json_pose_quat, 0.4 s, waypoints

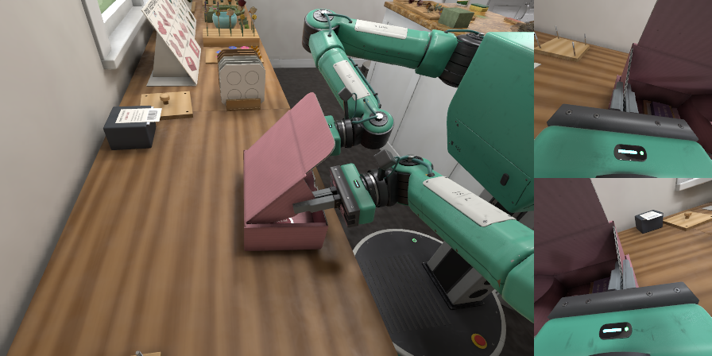R 589 -110 919, 97 -16 -20, -18 -98 -6, 2. L 605 97 920, 97 -3 -23, -2 -100 5, 2. Base. Camera 740 443 1310, -15 -73 -67, -99 16 5
{"right": {"position": [0.589, -0.110, 0.919], "rotation": [0.032, 0.770, -0.089, 0.631], "gripper": 0.002}, "left": {"position": [0.605, 0.097, 0.920], "rotation": [0.028, 0.783, 0.009, 0.622], "gripper": 0.002}, "base": [0.000, 0.000, 0.000]}

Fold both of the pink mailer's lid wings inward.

{"right": {"position": [0.588, -0.107, 0.914], "rotation": [0.033, 0.778, -0.077, 0.623], "gripper": 0.001}, "left": {"position": [0.594, 0.100, 0.925], "rotation": [0.026, 0.799, -0.028, 0.600], "gripper": 0.030}, "base": [0.000, 0.000, -0.001]}
